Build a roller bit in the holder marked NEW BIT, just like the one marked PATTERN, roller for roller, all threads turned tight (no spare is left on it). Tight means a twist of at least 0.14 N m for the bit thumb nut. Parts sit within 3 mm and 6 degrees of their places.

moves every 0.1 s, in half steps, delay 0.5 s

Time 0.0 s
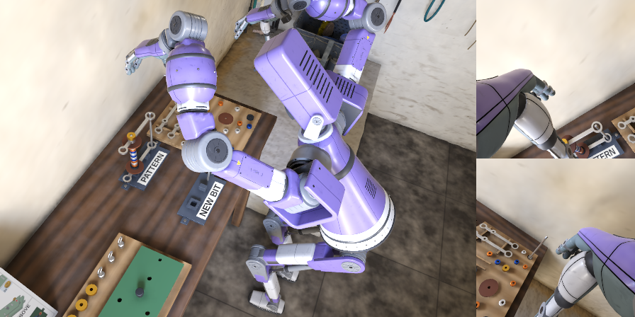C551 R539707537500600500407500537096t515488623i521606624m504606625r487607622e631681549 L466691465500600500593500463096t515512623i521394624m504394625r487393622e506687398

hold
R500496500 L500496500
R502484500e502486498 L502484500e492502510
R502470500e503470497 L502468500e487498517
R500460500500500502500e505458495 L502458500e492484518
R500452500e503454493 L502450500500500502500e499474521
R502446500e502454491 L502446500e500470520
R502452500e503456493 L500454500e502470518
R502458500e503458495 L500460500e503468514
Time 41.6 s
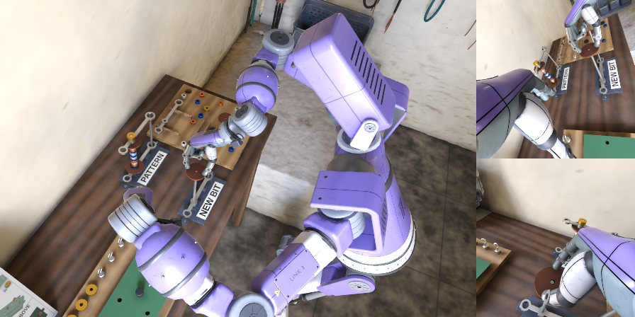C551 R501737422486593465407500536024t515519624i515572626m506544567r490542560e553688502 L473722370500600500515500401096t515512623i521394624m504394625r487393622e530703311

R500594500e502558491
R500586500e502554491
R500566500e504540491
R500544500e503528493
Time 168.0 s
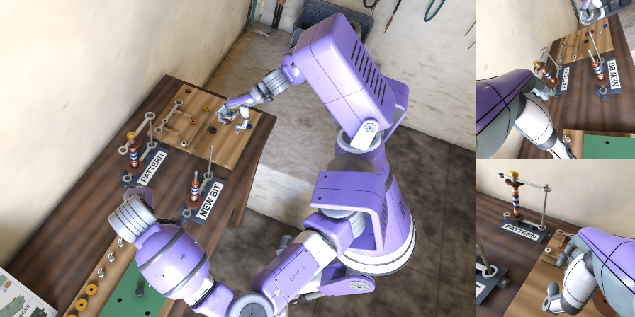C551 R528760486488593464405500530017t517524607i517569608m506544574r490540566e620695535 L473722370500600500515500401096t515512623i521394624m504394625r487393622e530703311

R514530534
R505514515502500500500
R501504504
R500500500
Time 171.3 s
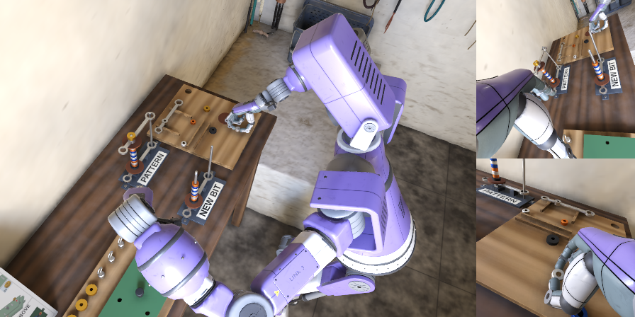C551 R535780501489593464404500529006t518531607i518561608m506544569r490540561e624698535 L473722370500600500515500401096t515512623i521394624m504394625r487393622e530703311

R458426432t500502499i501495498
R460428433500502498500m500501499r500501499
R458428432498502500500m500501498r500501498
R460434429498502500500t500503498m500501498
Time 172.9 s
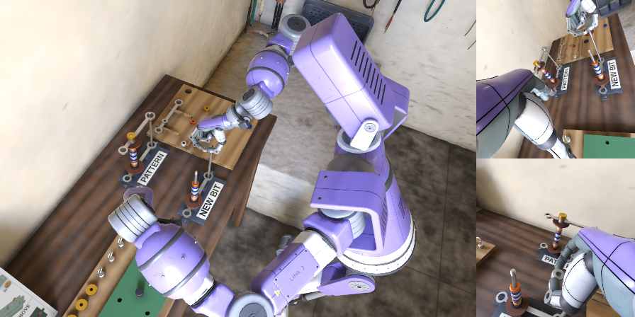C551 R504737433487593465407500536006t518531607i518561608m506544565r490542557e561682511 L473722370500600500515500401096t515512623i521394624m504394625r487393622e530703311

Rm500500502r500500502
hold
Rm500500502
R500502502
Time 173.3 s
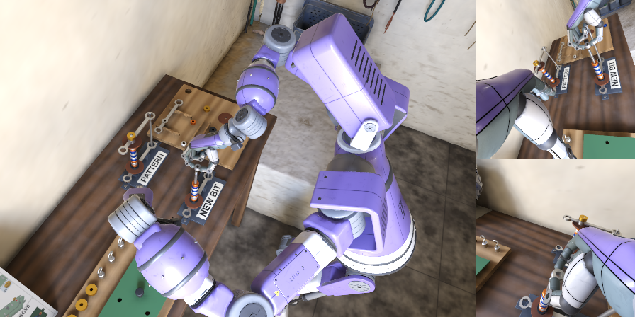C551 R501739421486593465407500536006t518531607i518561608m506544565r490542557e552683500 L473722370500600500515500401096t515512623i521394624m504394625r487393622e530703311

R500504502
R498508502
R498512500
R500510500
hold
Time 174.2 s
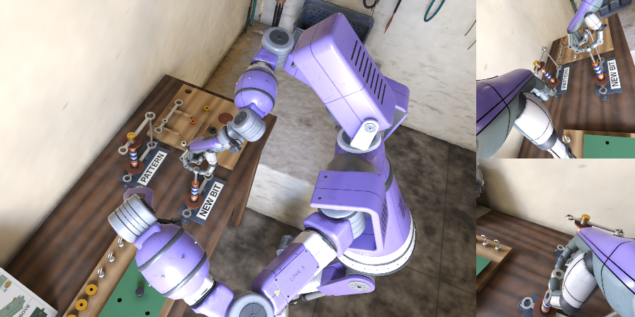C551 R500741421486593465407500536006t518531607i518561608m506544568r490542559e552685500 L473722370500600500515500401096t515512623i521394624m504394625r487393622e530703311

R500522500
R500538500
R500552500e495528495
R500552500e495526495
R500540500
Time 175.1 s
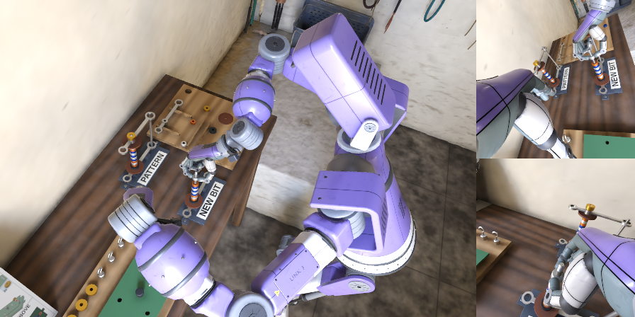C551 R500752421486593465407500536006t518531607i518561608m506544568r490542559e551691499 L473722370500600500515500401096t515512623i521394624m504394625r487393622e530703311

R500498500t500500499i500498499
R500496500t500499500i500499500
R500496500i500501500
R500492500t500498500i500502500
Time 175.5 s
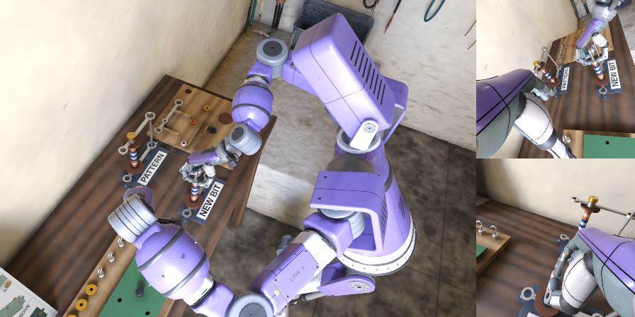C551 R500755421486593465407500536006t518531607i518561608m506544568r490542559e550693499 L473722370500600500515500401096t515512623i521394624m504394625r487393622e530703311

R500476500t500498500i500503500
R500456500t500497500
R500430500t499495500i499506499m500500502r500499502e505450503
R499412506t499497500m500499504r500499504e512438508
R497420533502492500500m500499505r500499505
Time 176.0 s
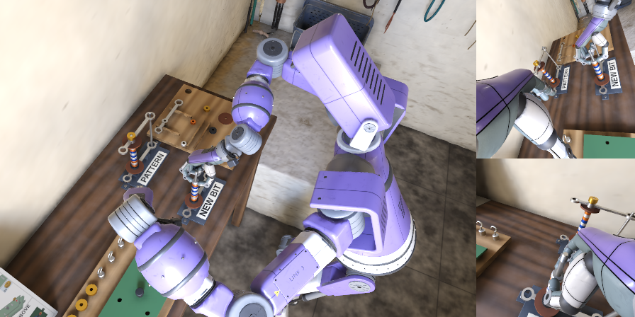C551 R500754421486593465407500536008t518530607i518562609m506544568r490542559e550693499 L473722370500600500515500401096t515512623i521394624m504394625r487393622e530703311

R492448565504484499500r500499504
R489480590506478501500m500500502
R486494603506474501500e574498576
R487504607506472501500m500500501r500500501e577502569
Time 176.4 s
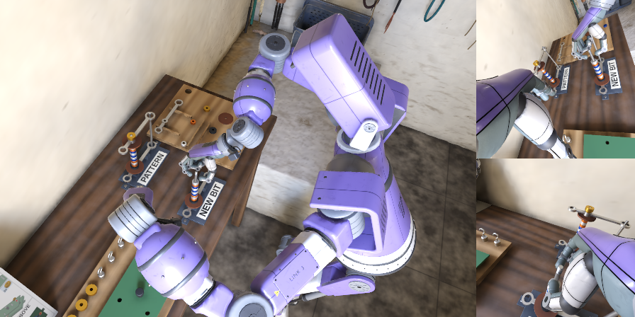C551 R500743421486593465407500536015t518525607i517567608m506544569r490541561e552683500 L473722370500600500515500401096t515512623i521394624m504394625r487393622e530703311

R488508609506472501500e575506559
R487520607509470502500e563512545
R486532603509468502500
R487550597508468500500
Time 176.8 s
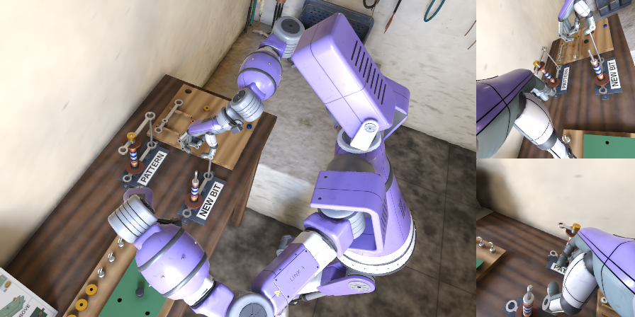C551 R499733436490594467403498524016t517525607i517569608m506543573r490540565e565680515 L473722370500600500515500401096t515512623i521394624m504394625r487393622e530703311

R488560593509468502500
R491570586511468502500
R492572582511468502500
R489574580509468502500
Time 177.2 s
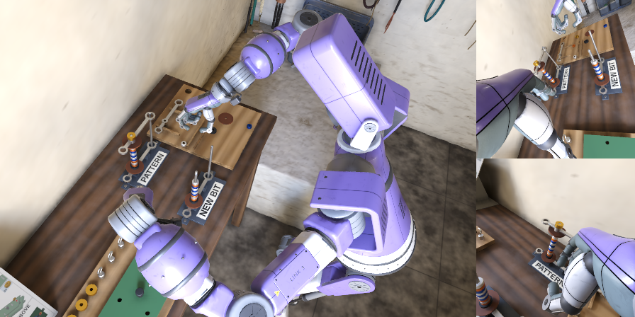C551 R496736460496595471400497502016t517525607i517569608m506543574r490540566e579683525 L473722370500600500515500401096t515512623i521394624m504394625r487393622e530703311

R489576580509466502500
R491574578509466502500
R491574578509468502500
R490570576511470502500
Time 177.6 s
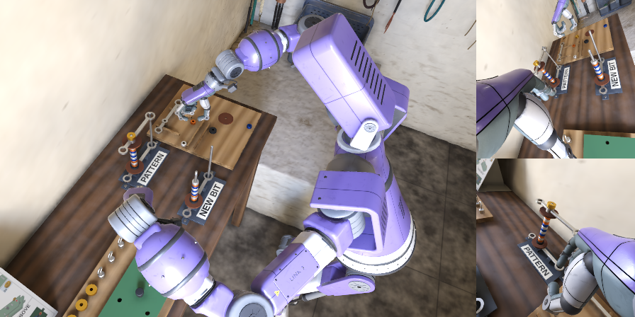C551 R494750480502597476402497478016t517525607i517569608m506543574r490540566e583691528 L473722370500600500515500401096t515512623i521394624m504394625r487393622e530703311

R491566572511472502500
R492552557507478503500
R496534538505486503500
R499516521504492501500
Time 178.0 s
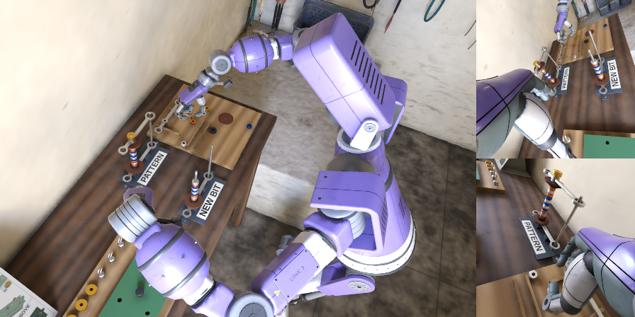C551 R492766498506598483411498455016t517525607i517569608m506543574r490540566e580704525 L473722370500600500515500401096t515512623i521394624m504394625r487393622e530703311

R499504506
hold
hold
R510510490e510494510
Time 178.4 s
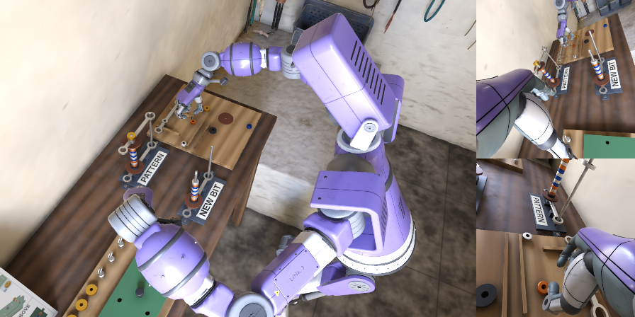C551 R491779511508599489421499439016t517525607i517569608m506543574r490540566e573712519 L473722370500600500515500401096t515512623i521394624m504394625r487393622e530703311

R518520482
R517526484
R511528487
R505520493
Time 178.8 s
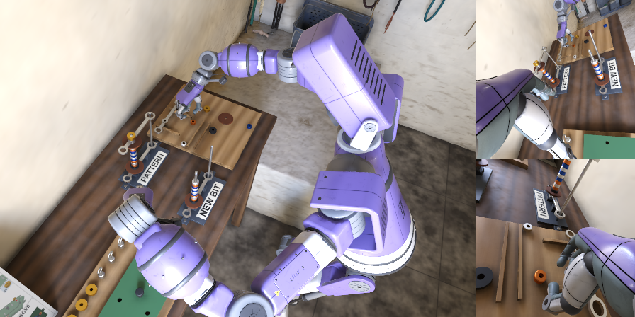C551 R491780513508599490422500437016t517525607i517569608m506543574r490540566e572712518 L473722370500600500515500401096t515512623i521394624m504394625r487393622e530703311

R500510498
hold
hold
Rt500503500i500497500
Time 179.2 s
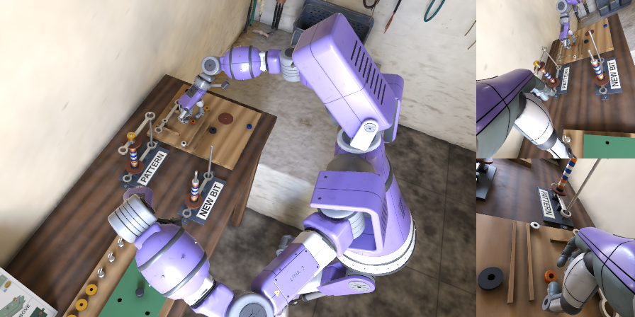C551 R494785510508599490422500438016t517525607i517569608m506543574r490540566e575713520 L473722370500600500515500401096t515512623i521394624m504394625r487393622e530703311

Rt501505500i501495500
Rt500505500
Ri500495500
Ri500495500
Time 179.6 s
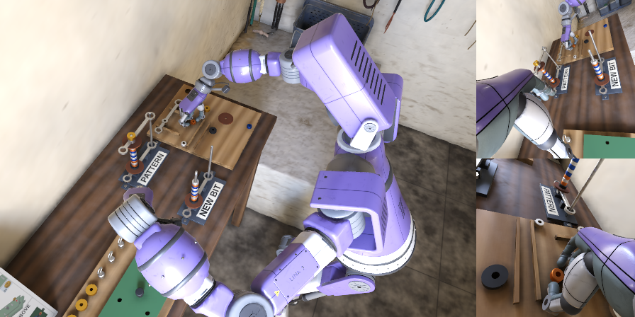C551 R494786509508599490422500438016t517525606i517569608m506543574r490540566e575714520 L473722370500600500515500401096t515512623i521394624m504394625r487393622e530703311

Rt500501500i500495500
Rt500502500i500495500
Rt500500499i500499499
Rt500502498i500498498m500500497r500500497
hold
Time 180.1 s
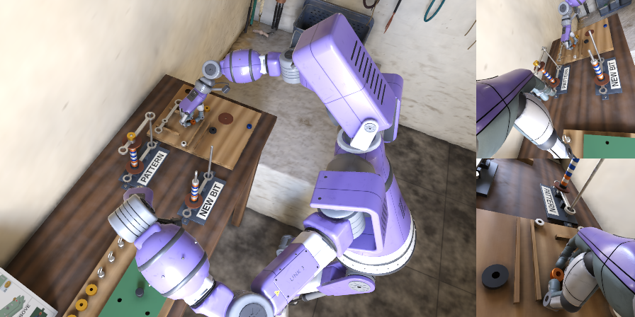C551 R494786509508599490422500438008t517530606i518563608m506543574r490540566e575714520 L473722370500600500515500401096t515512623i521394624m504394625r487393622e530703311

R500496500t501504499i501496499m500500497r500500497
R502480500m500500497r500500497
R501460494500504500500m500500497r500500497
R500440473500514500500m500500497r500500497
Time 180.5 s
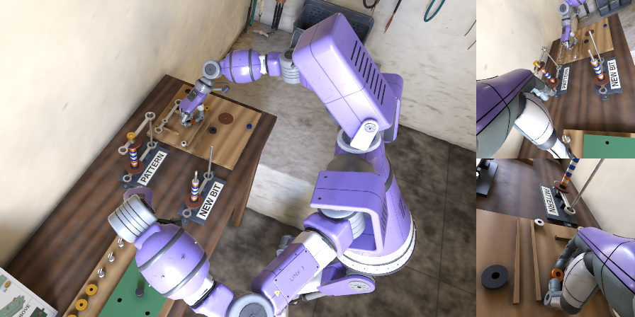C551 R494786509508599490422500438007t517530606i518561608m506543574r490540566e575714520 L473722370500600500515500401096t515512623i521394624m504394625r487393622e530703311

R504426452500522500500m500500497r500501497
R504420438500528500500e529436528
R505422429500532500500m500501498e521430520
R506420425498534500500i500495498m500501498r500501499e513432511
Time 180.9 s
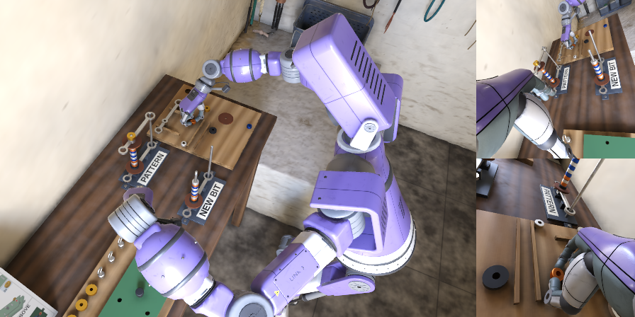C551 R494784509508599490422500438006t518531606i518561608m506543569r490540562e577712521 L473722370500600500515500401096t515512623i521394624m504394625r487393622e530703311

R506420425498534498500
R506422425498534498500
R504424425498534498500
R507426421498534498500
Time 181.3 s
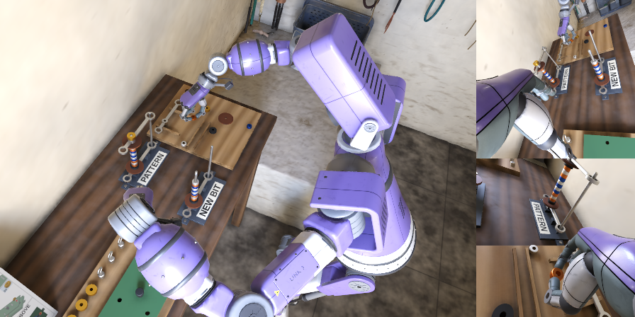C551 R495768498506599490412500453006t518532606i518561608m506543566r490541558e583699527 L473722370500600500515500401096t515512623i521394624m504394625r487393622e530703311

R510438416500536500500
R512452407500536500500e456462469
R515466400498536498500e443466457
R518482398498534498500e432474443
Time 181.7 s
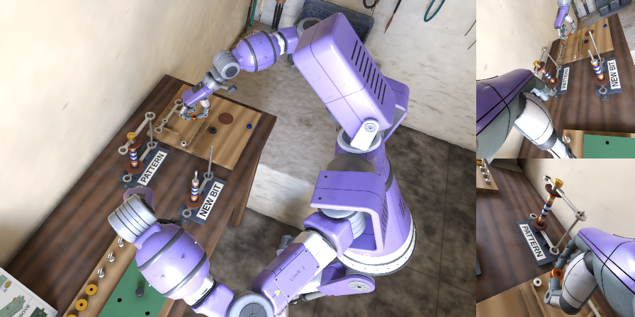C551 R496751482503599488403500476006t518532606i518561608m506544564r490542557e582686527 L473722370500600500515500401096t515512623i521394624m504394625r487393622e530703311

R520494395500532500500e426480433
R519500393500532500500e421484419
R518504396500530500500e423490411
R510506406500524500500e433496412
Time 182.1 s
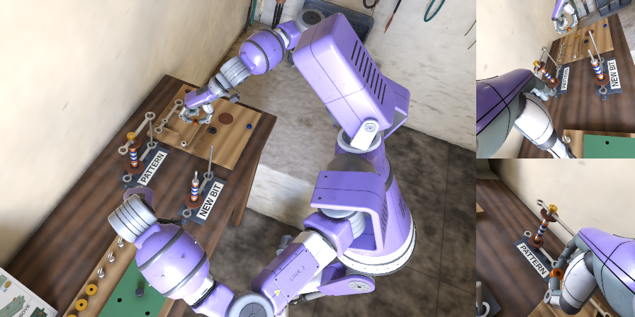C551 R498738463500599488400500502006t518532606i518561608m506544564r490542557e573678521 L473722370500600500515500401096t515512623i521394624m504394625r487393622e530703311

R500508416500516500500e447496418
R492510436500508498500
R490508457
R493506479498500500500
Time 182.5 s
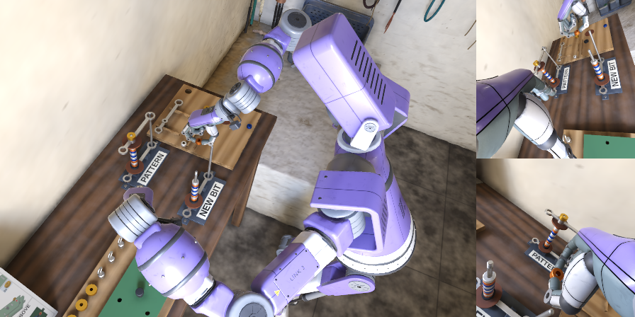C551 R502737440497599488404500526006t518532606i518561608m506544564r490542557e557674504 L473722370500600500515500401096t515512623i521394624m504394625r487393622e530703311

Rt499502499i501495497
hold
hold
R500504500
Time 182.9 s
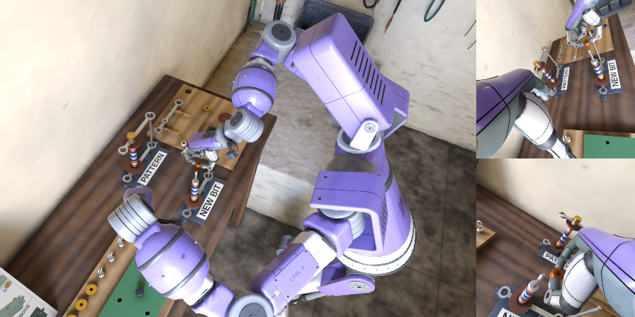C551 R501739423496599489407500536006t518532606i518561608m506544564r490542557e548675490 L473722370500600500515500401096t515512623i521394624m504394625r487393622e530703311

R502508500
R502510500
R500512502
hold
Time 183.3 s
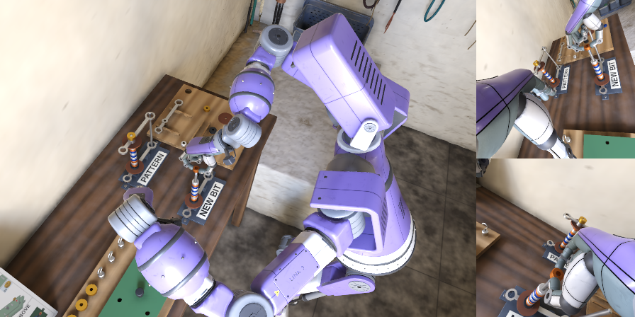C551 R501739421496599488407500536006t518532607i518561608m506544564r490542557e547675489 L473722370500600500515500401096t515512623i521394624m504394625r487393622e530703311

hold
hold
R500514500
R500530500
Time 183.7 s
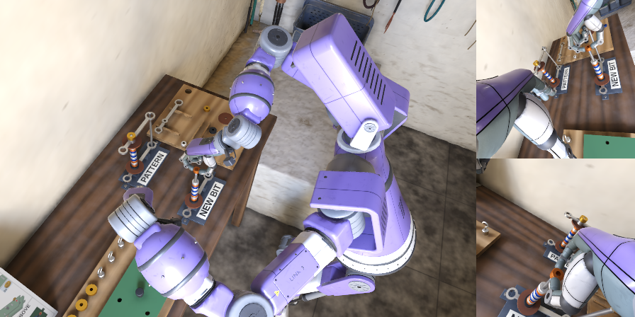C551 R501741421496599488407500536006t518532607i518561608m506544564r490542557e547676489 L473722370500600500515500401096t515512623i521394624m504394625r487393622e530703311

R500538500
R500538500e494516493
R500536500
R500528500
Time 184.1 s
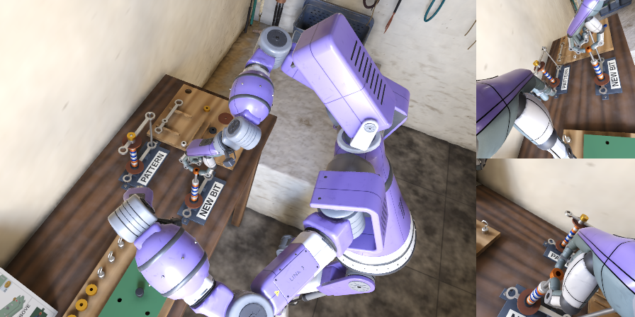C551 R501742422495599488407500536006t518532607i518561608m506544564r490542557e547677489 L473722370500600500515500401096t515512623i521394624m504394625r487393622e530703311

R500516500
hold
hold
Ri501496498
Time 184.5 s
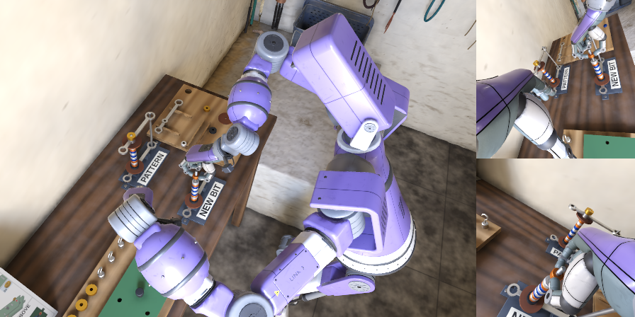C551 R501750422496599488407500536006t518532607i518561608m506544564r490542557e546681488 L473722370500600500515500401096t515512623i521394624m504394625r487393622e530703311

R500498500t500501500i500499500
R500496500t500499500i500501500
R500492500t500498500i500501500
R500476500t500498500i500502499
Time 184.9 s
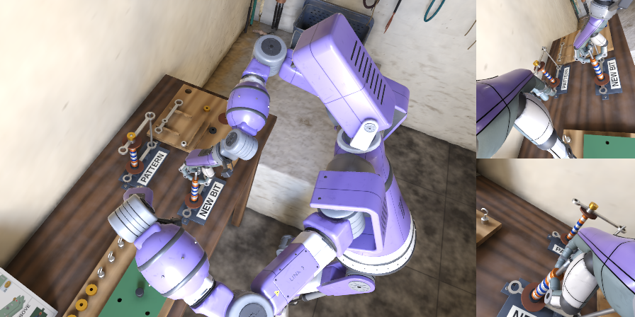C551 R501753422496599488407500536006t518532607i518561608m506544564r490542557e545683488 L473722370500600500515500401096t515512623i521394624m504394625r487393622e530703311

R500454500t500497500i500502499
R500428500t499495500i499506500m500500502r500500501
R502414508500504500500t499491500i499510500m500499505r500499505e516446507
R509434541500516502500t499494500i499508500m500499507r500499505
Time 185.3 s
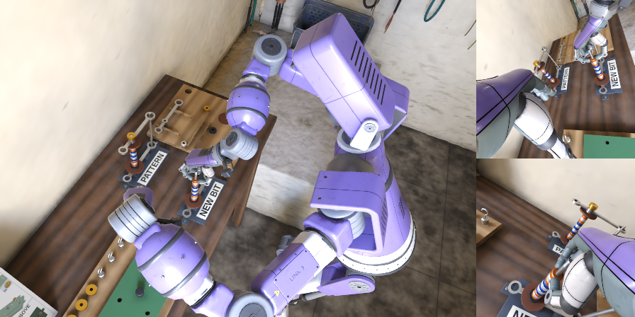C551 R501752421496599488407500536008t518531607i518562608m506544564r490542557e545682488 L473722370500600500515500401096t515512623i521394624m504394625r487393622e530703311

R517462576498526502500m500500506r500499505
R522490600498532502500m500500504r500499504
R522500608498536502500m500500503e543498562
R521510604498538502500e544500560
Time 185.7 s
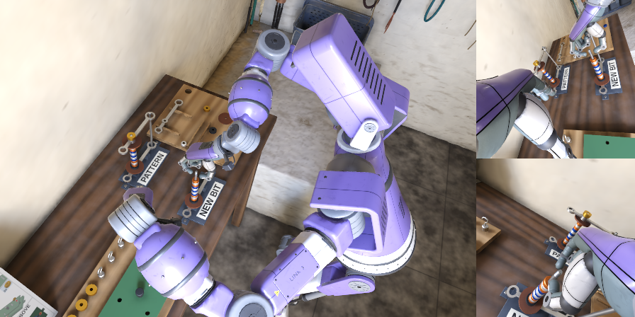C551 R501740422495599488407500536015t517526607i517567608m506544566r490542558e548674490 L473722370500600500515500401096t515512623i521394624m504394625r487393622e530703311

R522516598498538502500r500500501e543506556
R521526592498538502500
R518540582498538502500
R515552575499538504500
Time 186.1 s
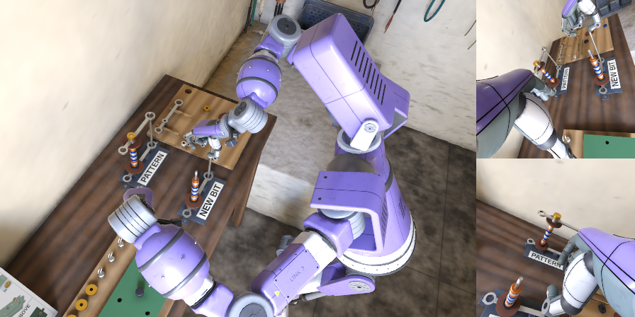C551 R505733439491599489416499555022t516521607i517573608m506543573r490540565e556672502 L473722370500600500515500401096t515512623i521394624m504394625r487393622e530703311

R515564568499538504500e515536523
R515570566498536502500
R514570564498536502500
R514572564499538504500
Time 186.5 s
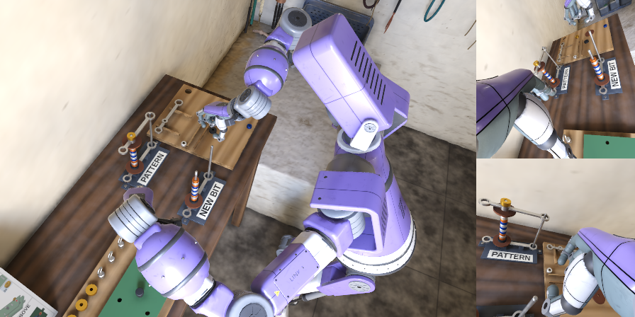C551 R509738460486598490435498576022t516521607i517573608m506543574r490540566e565676513 L473722370500600500515500401096t515512623i521394624m504394625r487393622e530703311

R514570562499538504500e511540512
R514570561498538502500e510538510
R514568561498536502500e510538508
R514566561499536504500
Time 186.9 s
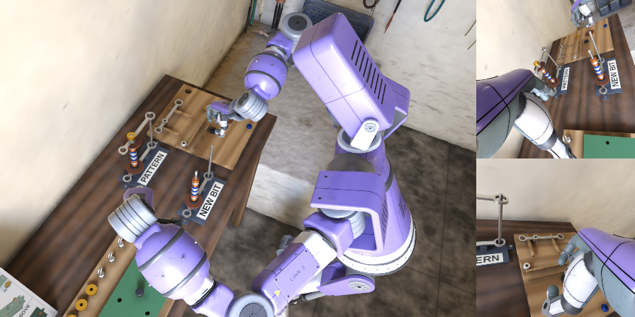C551 R512751475481598493459498591022t516521607i517573608m506543574r490540566e568685518 L473722370500600500515500401096t515512623i521394624m504394625r487393622e530703311

R512560553499532504500
R509546541498526502500
R506532527498516502500
R503516514500508502500
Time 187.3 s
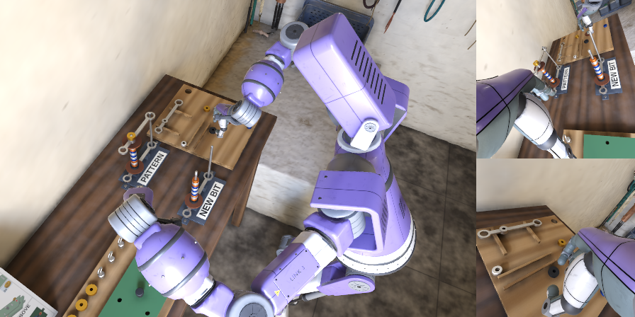C551 R515767489477597498487499599022t516521607i517573608m506543574r490540566e571694521 L473722370500600500515500401096t515512623i521394624m504394625r487393622e530703311

hold
hold
hold
R500500500
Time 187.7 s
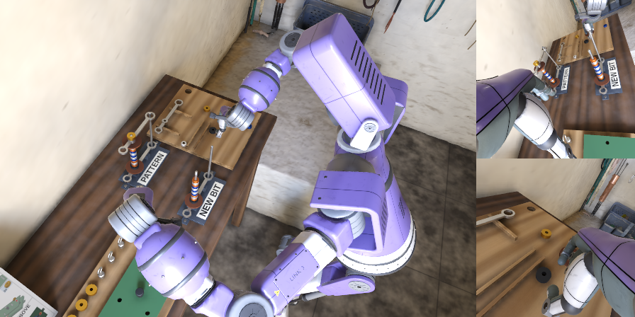C551 R518779500475597502509500600022t516521607i517573608m506543574r490540566e573700522 L473722370500600500515500401096t515512623i521394624m504394625r487393622e530703311

R492506502
R480514502
R474522504
R480528502e492524490
R488524501e499526494
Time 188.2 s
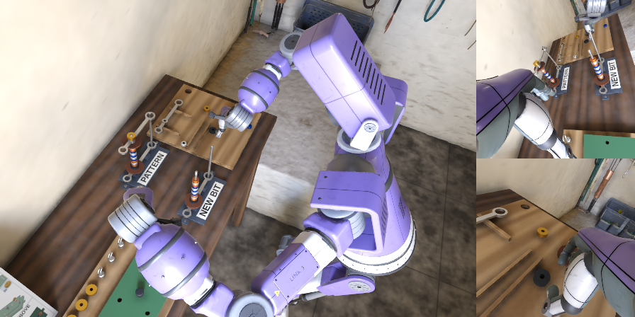C551 R518780501474597503511500599022t516521607i517573608m506543574r490540566e573701522 L473722370500600500515500401096t515512623i521394624m504394625r487393622e530703311

R496514501e502518498
R500506500
hold
hold
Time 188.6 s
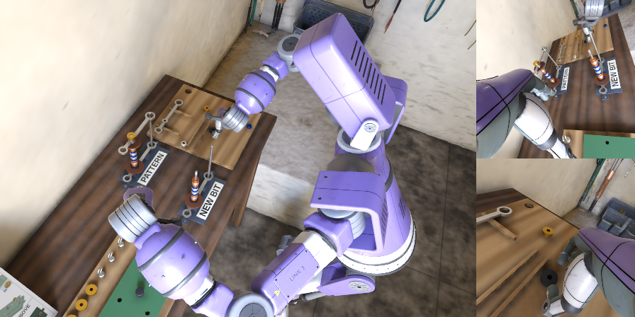C551 R514784502474597503511500599022t516521607i517573608m506543574r490540566e571704520 L473722370500600500515500401096t515512623i521394624m504394625r487393622e530703311

Rt500505500i500495500
hold
Ri501495500
Rt500502500i500495500
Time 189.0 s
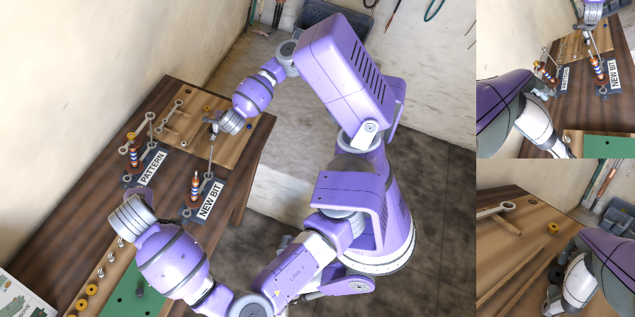C551 R513786502474597503511500599022t517521607i517573608m506543574r490540566e571706519 L473722370500600500515500401096t515512623i521394624m504394625r487393622e530703311

Ri500495500
Rt500502500i500495500
Rt500499500i500499500
Rt500502499i500498498m500500498r500500498
R500490500t500503499i501498498m500500497r500500497
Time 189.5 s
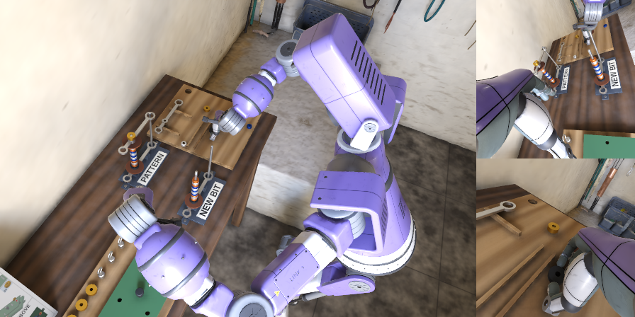C551 R513786502474597503511500599015t517525606i517568608m506543574r490540566e571706519 L473722370500600500515500401096t515512623i521394624m504394625r487393622e530703311

R500472498t500504499i501496499m500500497r500500497
R495450489500492500500t500502499i501497499m500500497r500500497
R491438469500480500500i500497499m500500497r500500497
R488432456500470500500t500501500m500500497r500501498e497458503
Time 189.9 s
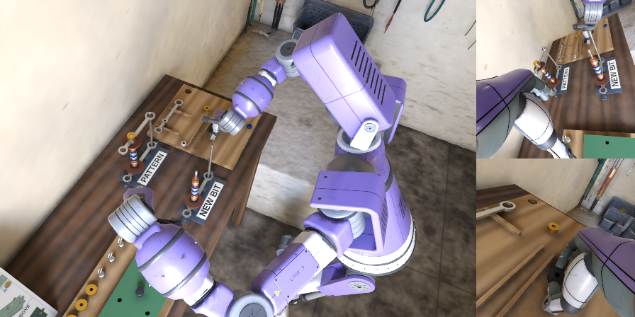C551 R513786502474597503511500599014t517525606i517565608m506543574r490540566e571706519 L473722370500600500515500401096t515512623i521394624m504394625r487393622e530703311

R486430448500464498500e494454501
R486432446500464498500e496458501
R486434446500464500500e495462497
R486432446500464500500e495462495
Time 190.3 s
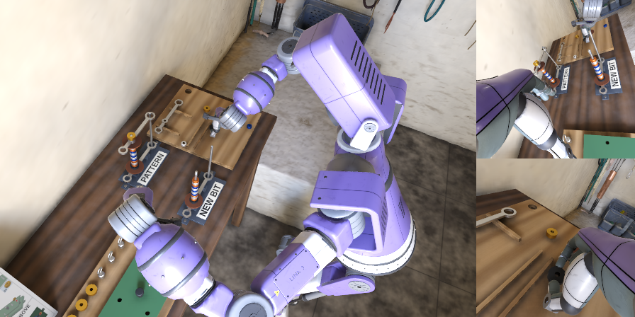C551 R512779500474596502507500600012t517527606i518565608m506543570r490540562e572702521 L473722370500600500515500401096t515512623i521394624m504394625r487393622e530703311

R485432444500462500500e497462497
R486434446500464500500e497462497
R486436446498464500500e496464493
R487442441498464500500e494468491
